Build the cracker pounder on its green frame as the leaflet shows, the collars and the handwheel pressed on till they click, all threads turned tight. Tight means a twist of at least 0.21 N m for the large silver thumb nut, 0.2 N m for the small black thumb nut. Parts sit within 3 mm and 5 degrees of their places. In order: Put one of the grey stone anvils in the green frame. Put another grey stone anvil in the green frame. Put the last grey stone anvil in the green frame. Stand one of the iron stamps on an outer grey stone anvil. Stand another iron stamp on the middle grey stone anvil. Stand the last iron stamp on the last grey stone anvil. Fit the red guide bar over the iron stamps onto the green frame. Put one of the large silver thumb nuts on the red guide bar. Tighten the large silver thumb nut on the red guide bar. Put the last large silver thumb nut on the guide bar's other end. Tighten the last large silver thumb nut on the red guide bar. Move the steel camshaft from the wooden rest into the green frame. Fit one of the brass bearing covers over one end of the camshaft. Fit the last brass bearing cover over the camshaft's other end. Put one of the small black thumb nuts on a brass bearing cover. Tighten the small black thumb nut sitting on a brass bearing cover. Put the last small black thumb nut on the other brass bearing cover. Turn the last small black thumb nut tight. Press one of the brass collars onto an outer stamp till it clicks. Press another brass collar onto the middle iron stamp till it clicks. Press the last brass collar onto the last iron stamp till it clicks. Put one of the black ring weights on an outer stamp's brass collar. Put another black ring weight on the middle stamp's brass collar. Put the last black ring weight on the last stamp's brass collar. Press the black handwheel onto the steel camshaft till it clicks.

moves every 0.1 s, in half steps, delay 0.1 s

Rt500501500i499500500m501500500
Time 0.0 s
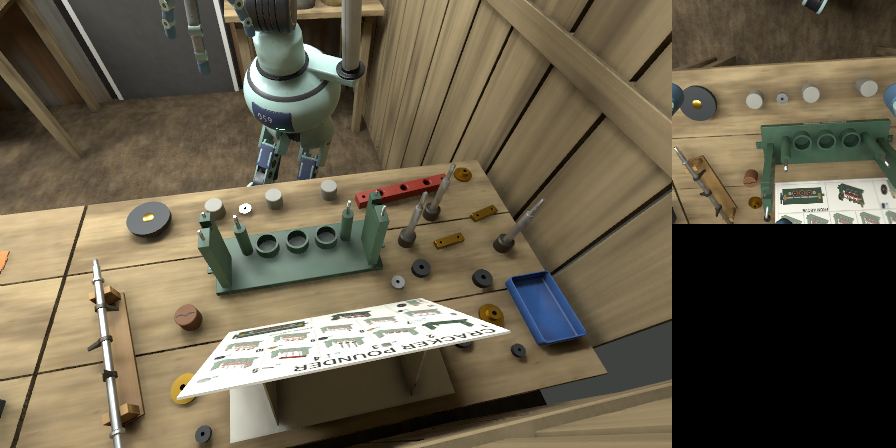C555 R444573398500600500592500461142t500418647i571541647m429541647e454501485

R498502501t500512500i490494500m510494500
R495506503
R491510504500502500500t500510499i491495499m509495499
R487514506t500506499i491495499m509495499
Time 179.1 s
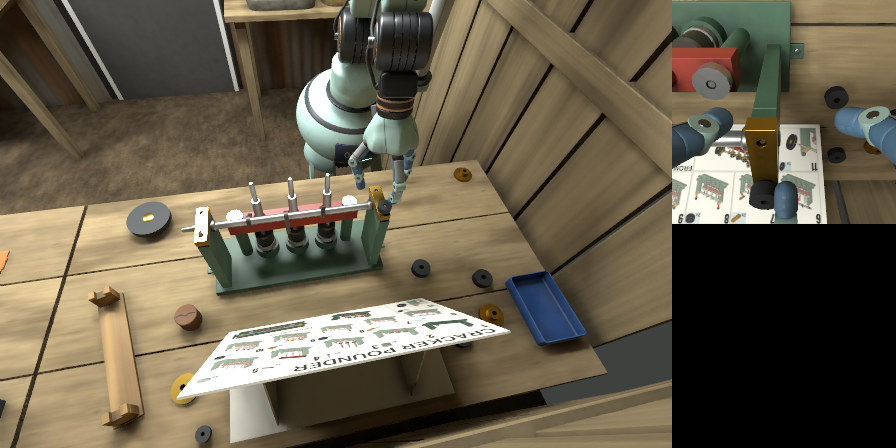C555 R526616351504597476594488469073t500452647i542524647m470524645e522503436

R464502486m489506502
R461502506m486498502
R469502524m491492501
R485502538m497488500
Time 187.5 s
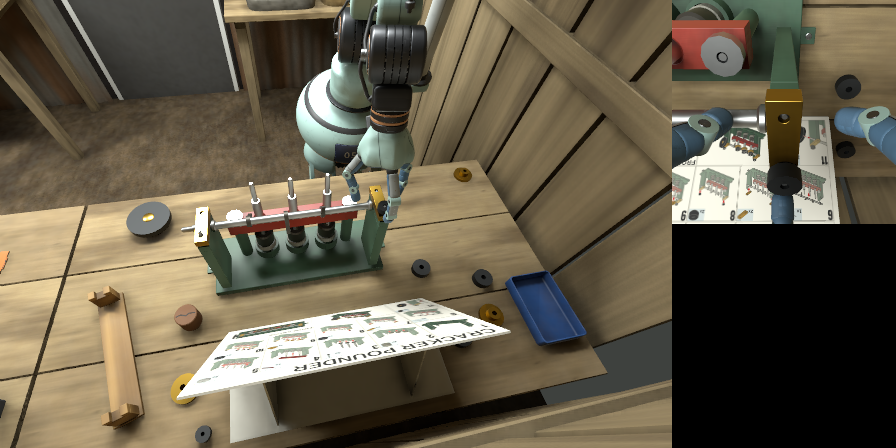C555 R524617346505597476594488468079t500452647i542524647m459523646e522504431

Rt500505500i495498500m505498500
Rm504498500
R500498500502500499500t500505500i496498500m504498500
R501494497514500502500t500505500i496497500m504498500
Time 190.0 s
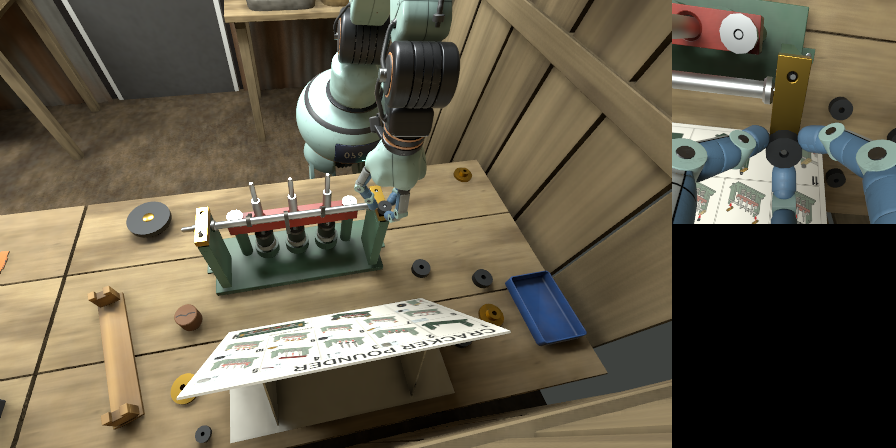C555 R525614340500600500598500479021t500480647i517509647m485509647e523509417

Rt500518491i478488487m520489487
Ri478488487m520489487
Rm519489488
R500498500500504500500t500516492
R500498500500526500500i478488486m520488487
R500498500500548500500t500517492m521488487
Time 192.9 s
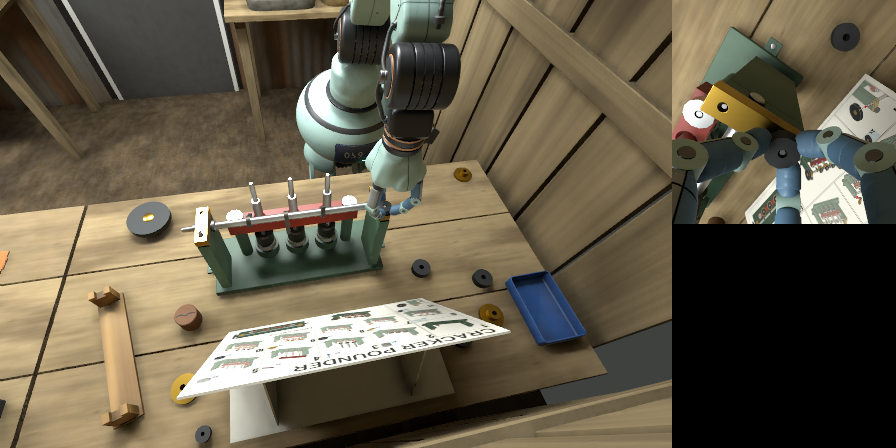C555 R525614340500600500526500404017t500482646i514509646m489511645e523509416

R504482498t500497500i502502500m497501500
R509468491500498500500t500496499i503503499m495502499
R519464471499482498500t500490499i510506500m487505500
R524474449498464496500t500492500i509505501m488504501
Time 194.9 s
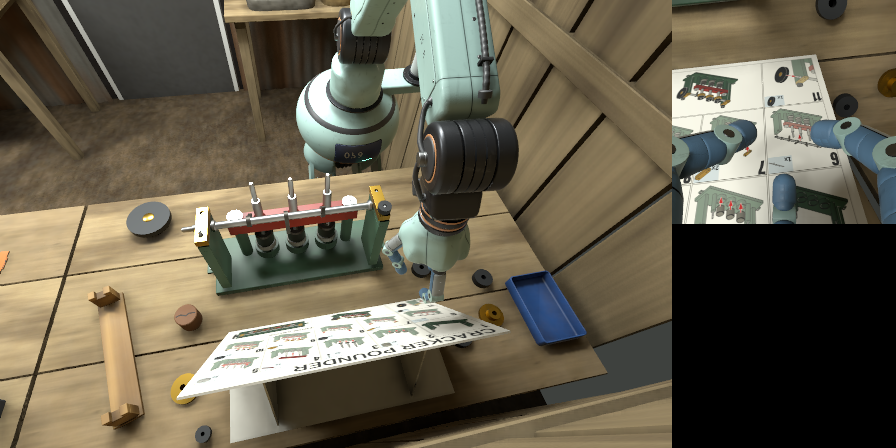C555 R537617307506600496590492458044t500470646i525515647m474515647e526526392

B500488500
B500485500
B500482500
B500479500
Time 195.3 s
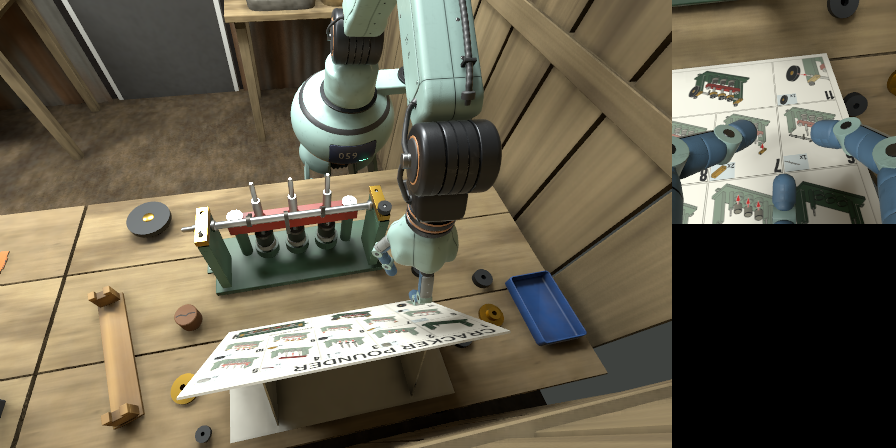C555 R531617306506600496590492458044t500470646i525515647m474515647e519526391

B500477500
B500474500
B500472500
B501470500
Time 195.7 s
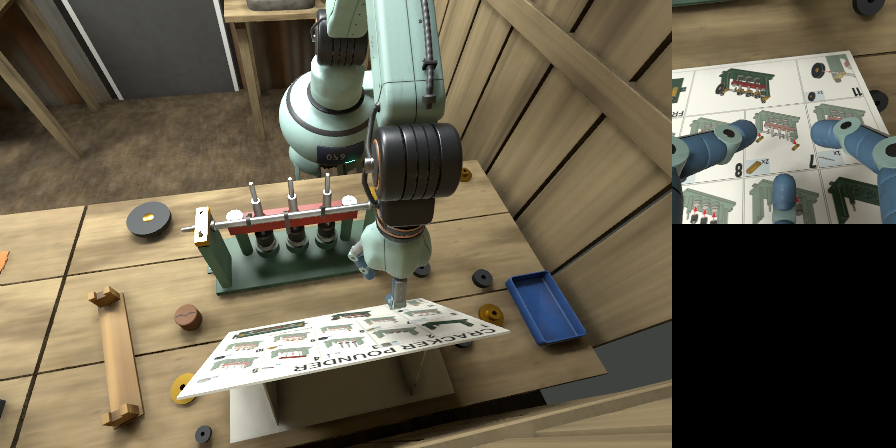C555 R522617304506600496590492458044t500470646i525515647m474515647e511526389

B501468500
R500500500 B500466500
B500465500
B500464500
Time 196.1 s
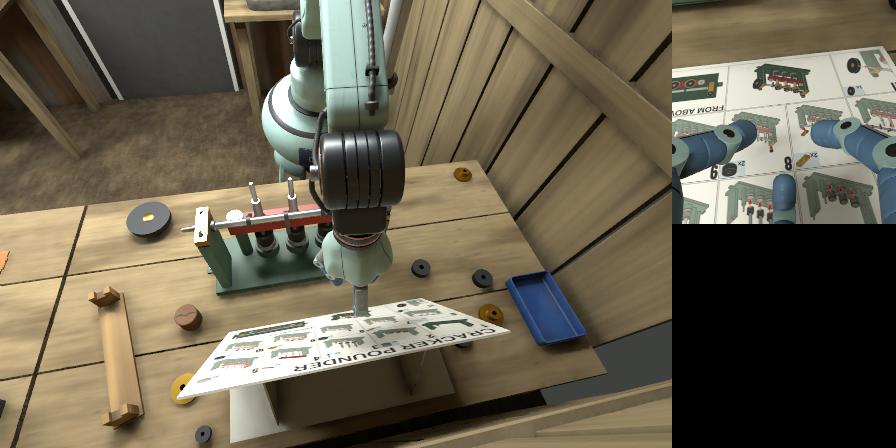C555 R506617301507600496590492458044t500470646i525515647m474515647e494526385

B500462500
B500461501
B501461501
B501461500
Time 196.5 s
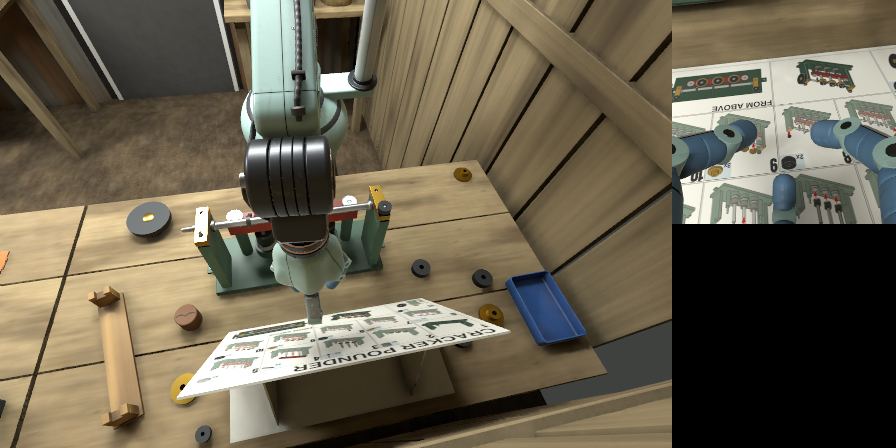C555 R490617298507600496591492458044t500470646i525515647m474515647e477526382

B500461500
B500461500
B500462500
B500463500
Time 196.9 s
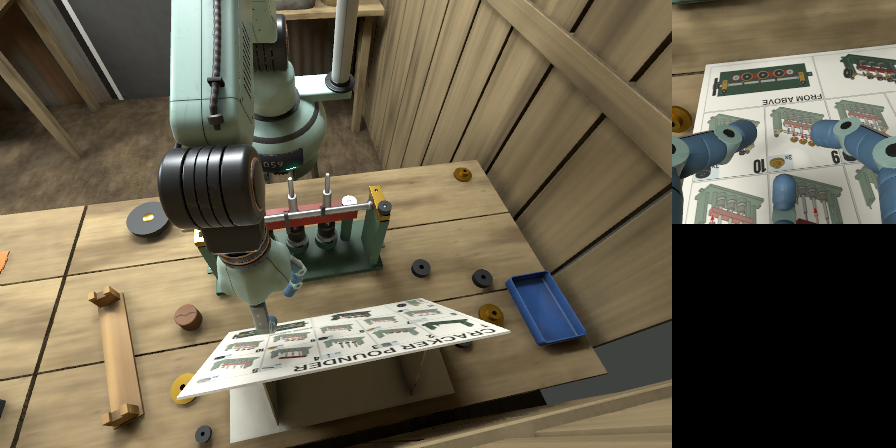C555 R475617295507600496591492458044t500470646i525515647m474515647e465526379

R502500499 B500463500
B500464500
B500466500
B501467500
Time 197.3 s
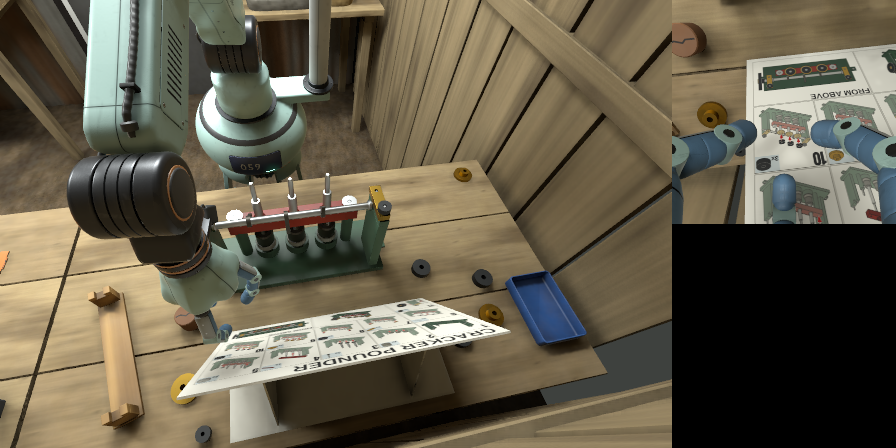C555 R459617292507600496591492458044t500470646i525515647m474515647e449526376

B501469500
B500471500
B500474500
B500476500
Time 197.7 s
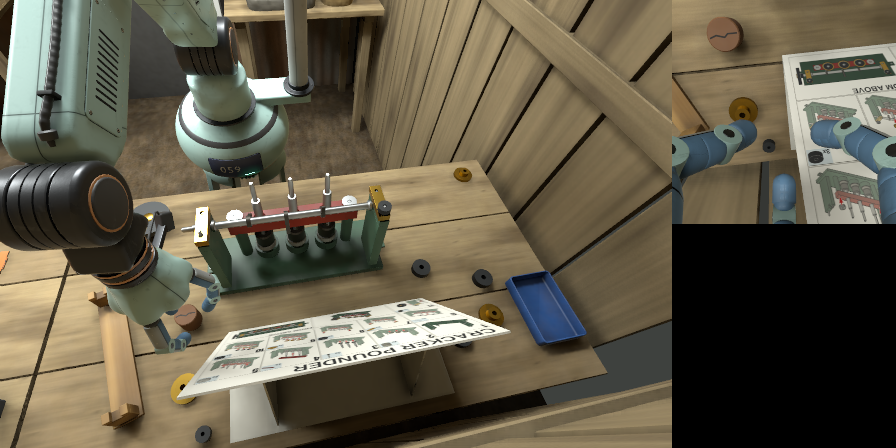C555 R446617289507600496591492458044t500470646i525515647m474515647e435526373

B500478500
B500481500
B500484500
B500487500
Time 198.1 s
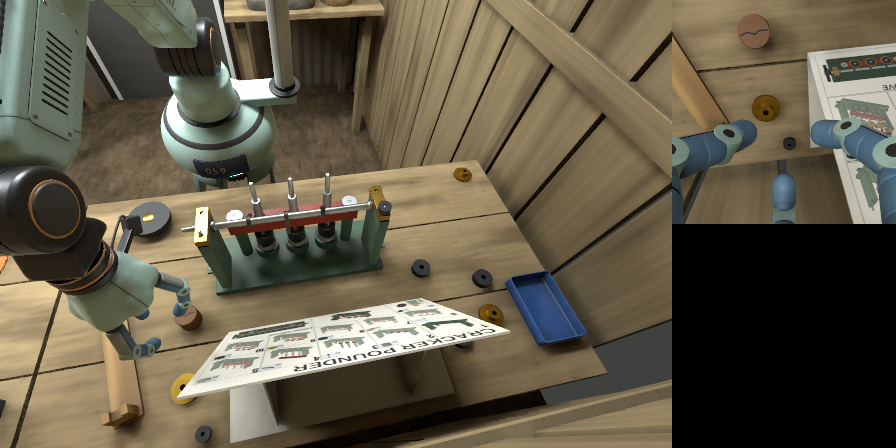C555 R436617287507600496591492458044t500470646i525515647m474515647e426526372

B500490500
B500493500
B500496500
hold
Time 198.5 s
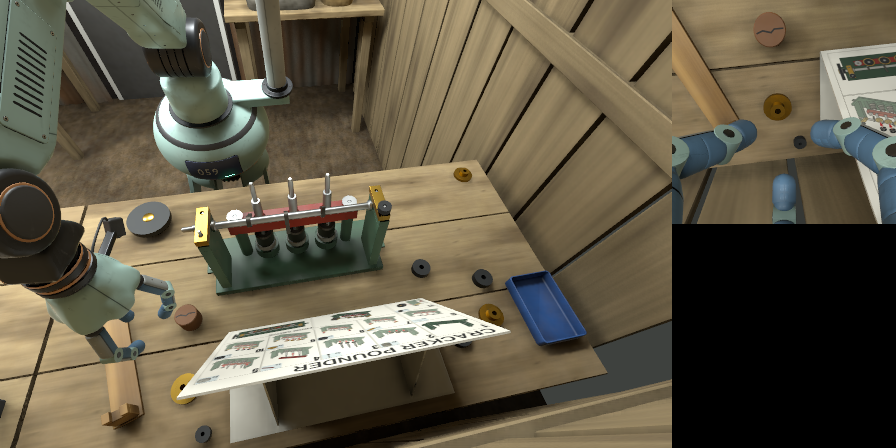C555 R432617286507600496591492458044t500470646i525515647m474515647e421526371

hold
hold
hold
R506514488500494500500
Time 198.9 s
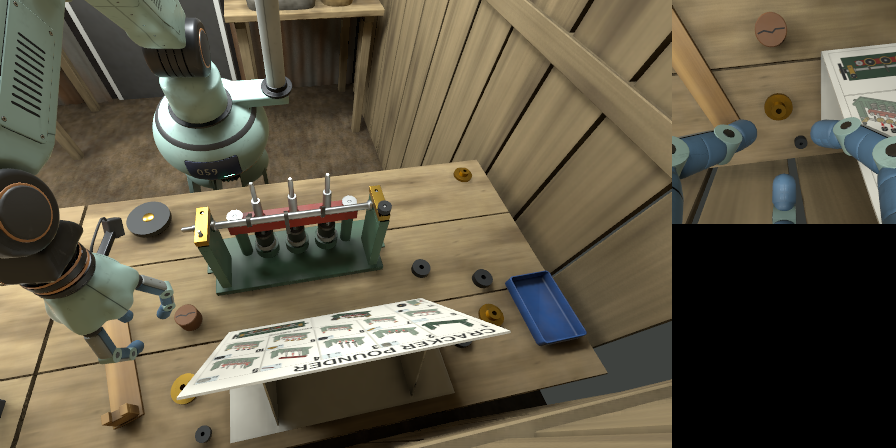C555 R432617286507600496591492458044t500470646i525515647m474515647e421526371

R512532474497486499500
R520556457497474499500
R524570444495460498500
R526576439493452499500
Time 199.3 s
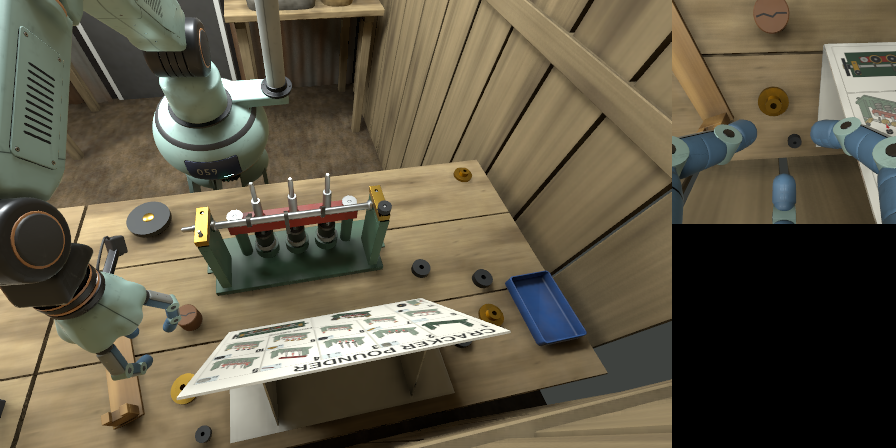C555 R435626279508600496596491473044t500470646i526515647m474515647e423535362

R526578439491446500500
R528578438488442499500
R528578438488444499500
R529580440488448499500
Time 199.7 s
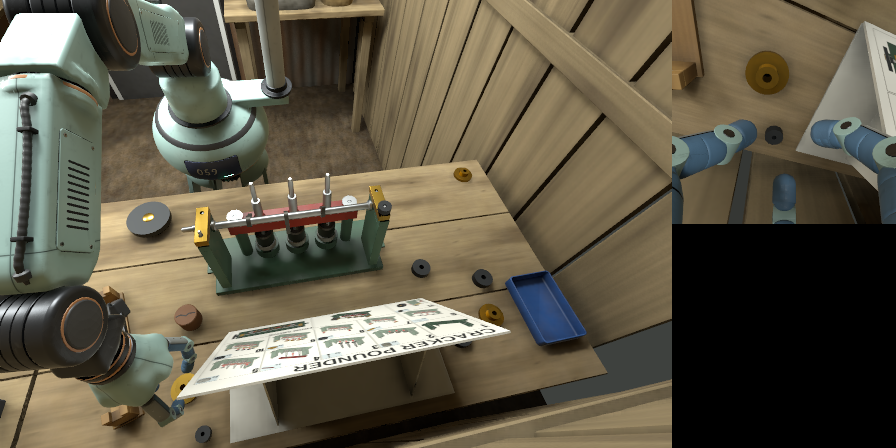C555 R440641267510599494599490508044t500470646i526515647m474515647e425549353

R528578442491454500500
R520562457493468499500
R510548475494482501500
R503524488496492500500
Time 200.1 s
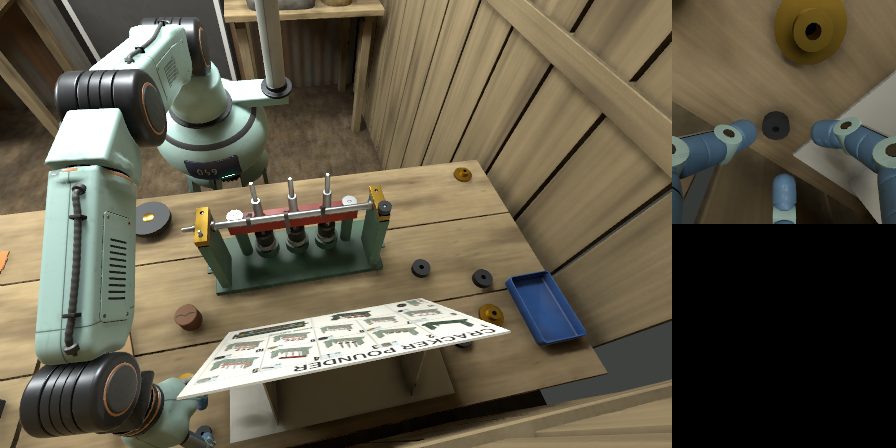C555 R446657256513599493591491541044t500470646i526515647m474515647e427572344

hold
R499500498
hold
R500502500t500504500i496497500m504497500
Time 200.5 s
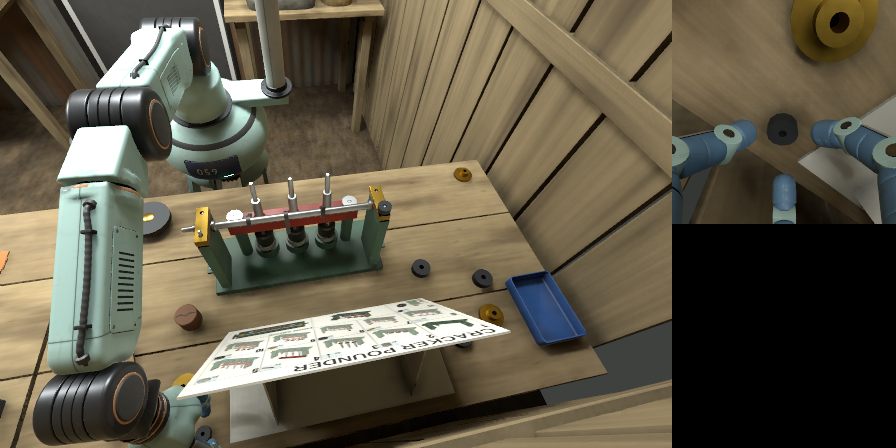C555 R446660254513599491589492544044t500470646i526515647m474515647e427575343

R501512497
R501526497t500504500i496497500m505497500
R499528498t500504500i495497500m505497500
R500522500t500504500m505497500
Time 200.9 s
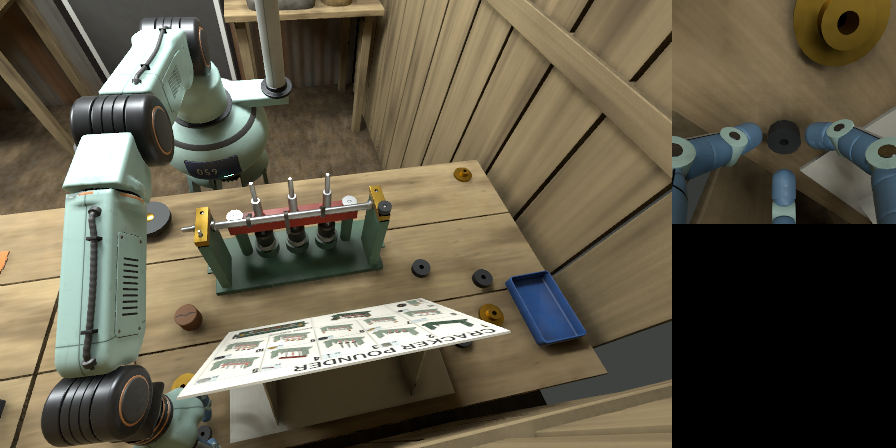C555 R447664254513599491589492544034t500474646i522512647m479512647e427578343

R500512500t500504501i495497500m505497500
R500504500t500504501i495497500m505497500
Rt500505500i495497500m505497500
Rt500506500i499500500m501500500
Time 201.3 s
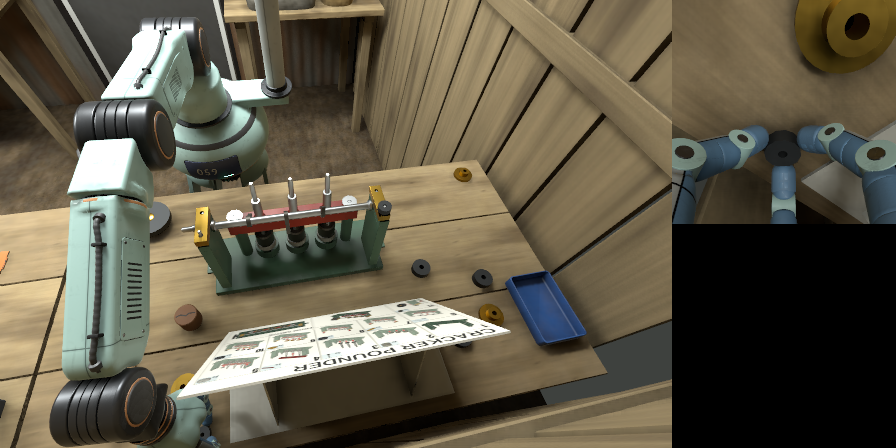C555 R446666254513599491589492544023t500480647i516509647m484509647e427580342

Rt500506497i492496496m508496496
Rt500512494i484491491m516491491
Rt500516491i478487486m522487486
R500496500t500515492i479488487
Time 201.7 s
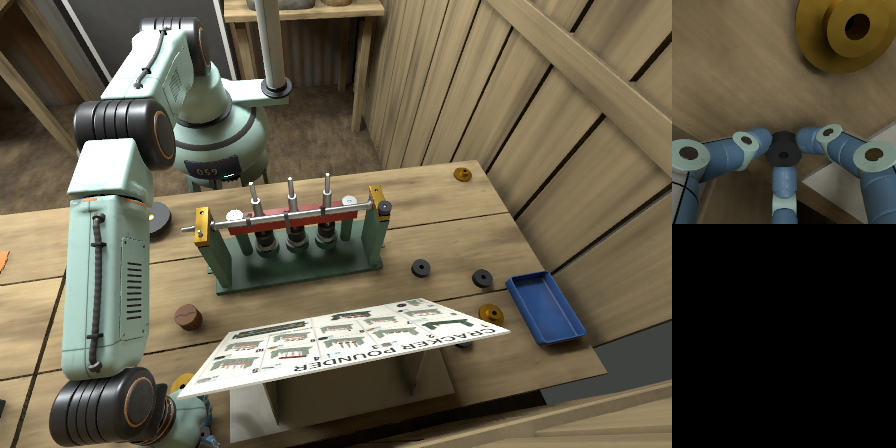C555 R446666254513599491589492544020t500482646i515509647m485509647e427580342

R498482505
R494464516
R488438535498502501500
R483418552500508500500
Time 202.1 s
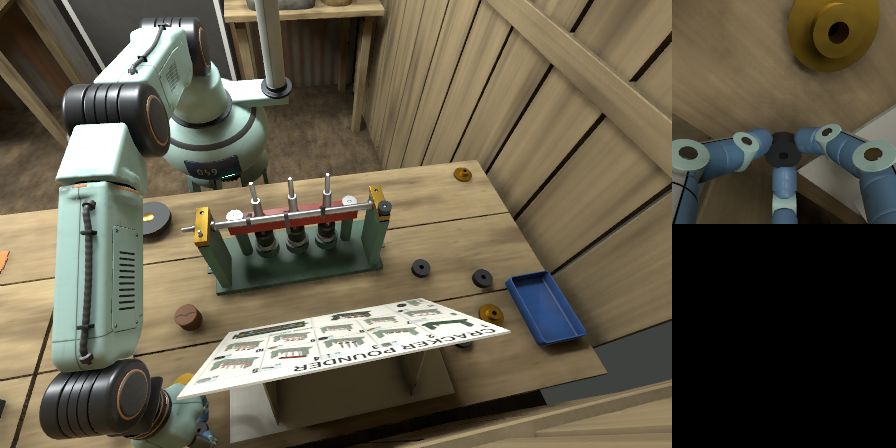C555 R446660256513599491590492544019t500482646i515508646m485509646e427574343

R481410567503516501500
R479412577503524501500
R480418583503530501500
R483424586503532501500i479490488
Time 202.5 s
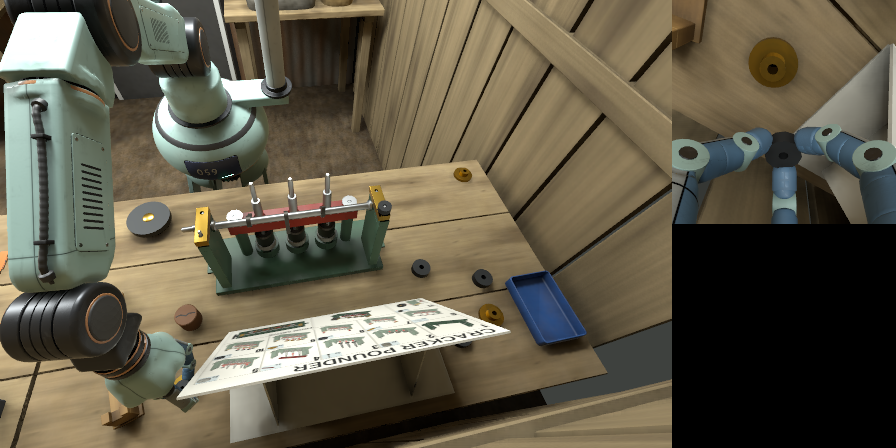C555 R441639273511599488596492528019t500482646i515508646m485509646e424540359

R489426587503536501500
R495430591503538501500
R500436593503536501500
R505440595503536501500
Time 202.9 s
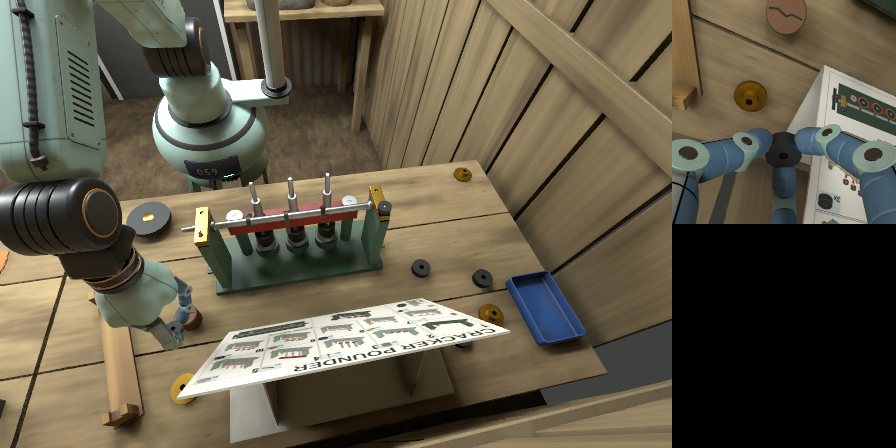C555 R439624293508599486600493501019t500482646i515508646m485509646e423520377

R512442599503536501500
R515444601502534499500
R518452598502530499500
R516460590502524499500
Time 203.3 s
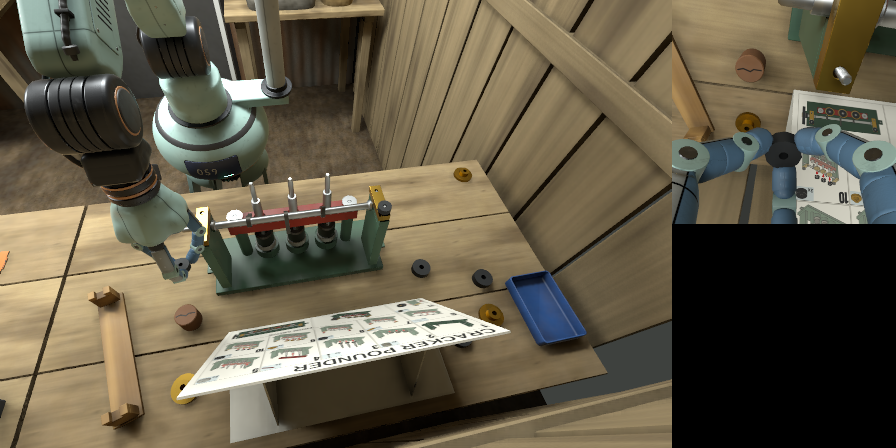C555 R442612314504599484597492476019t500482646i515508646m485509646e422508399

R513476569502516499500
R509490547503510501500t500514493i479491487
R506500522
R503500505
